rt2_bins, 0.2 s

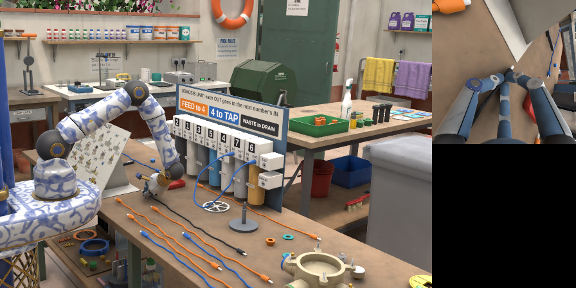R 470 73 21, 1 80 -60, 87 29 40, 7, tips 0 -8 147, 11 6 147, -12 9 147. Base. Camera -481 -1533 741, 61 75 -26, 78 -62 4

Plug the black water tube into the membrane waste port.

0 128 128 151 128 128 128 255 128 130 126 121 124 126 134 125 126 128 128 128
